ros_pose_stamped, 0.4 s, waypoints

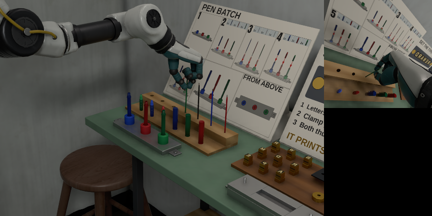R 594 -450 108, 7 -5 -100, 84 -53 9, 0, tips 16 43 121, 19 59 124, 6 44 75, -10 40 66, -21 39 60. Base. Camera -444 -1088 579, 75 52 -40, 57 -82 0
pose: {position: {x: 0.5943, y: -0.4503, z: 0.1085}, orientation: {x: 0.875, y: 0.482, z: 0.020, w: 0.038}}
gripper: {position: 0.0000}
thumb: {thumb_x: 0.0161, thumb_y: 0.0433, thumb_z: 0.1209}
index: {index_x: 0.0194, index_y: 0.0585, index_z: 0.1244}
middle: {middle_x: 0.0062, middle_y: 0.0435, middle_z: 0.0745}
ring: {ring_x: -0.0095, ring_y: 0.0403, ring_z: 0.0664}
little: {little_x: -0.0215, little_y: 0.0389, little_z: 0.0601}
base: {forward: 0.0000, left: 0.0000, turn_left: 0.000}

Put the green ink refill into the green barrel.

pose: {position: {x: 0.5848, y: -0.4553, z: 0.1755}, orientation: {x: 0.876, y: 0.482, z: 0.011, w: 0.023}}
gripper: {position: 0.0008}
thumb: {thumb_x: 0.0165, thumb_y: 0.0466, thumb_z: 0.1196}
index: {index_x: 0.0188, index_y: 0.0559, index_z: 0.1238}
middle: {middle_x: 0.0062, middle_y: 0.0435, middle_z: 0.0746}
ring: {ring_x: -0.0096, ring_y: 0.0396, ring_z: 0.0661}
little: {little_x: -0.0210, little_y: 0.0390, little_z: 0.0602}
base: {forward: 0.0001, left: 0.0000, turn_left: 0.000}
